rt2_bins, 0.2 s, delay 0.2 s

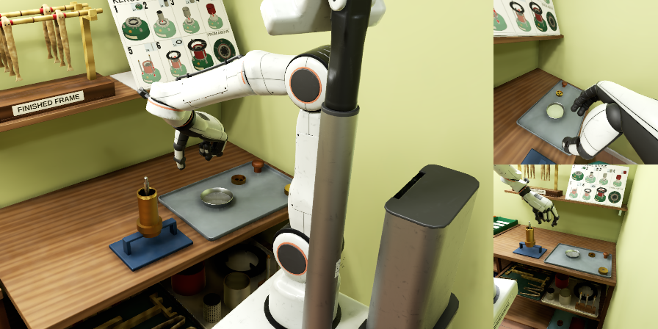R 530 -153 261, 28 -8 -96, -12 -99 5, 65, tips 21 24 177, 34 110 178, 9 110 178, -14 57 94, -31 55 84. Base. Camera -371 759 923, 54 -69 -47, -78 -62 2

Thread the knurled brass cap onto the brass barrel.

0 122 94 113 130 126 105 132 128 128 128 128 128 128 128 128 128 128 128 128 128 128 128 128 128 128
